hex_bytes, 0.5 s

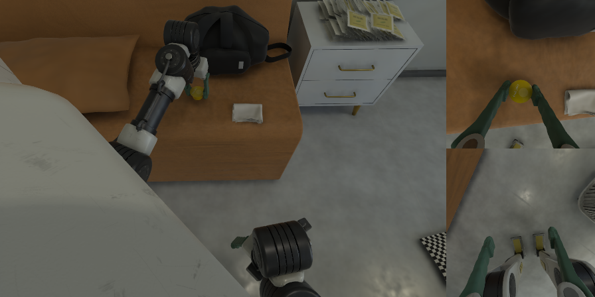R 85 641 47, -2 100 -1, 72 0 -69, 124. L -91 609 589, 5 98 20, 97 0 -24, 46. Camera 1110, 0 86 51, 100 0 0

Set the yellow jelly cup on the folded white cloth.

8008008008008008000007C0CFB72F800800800AA3
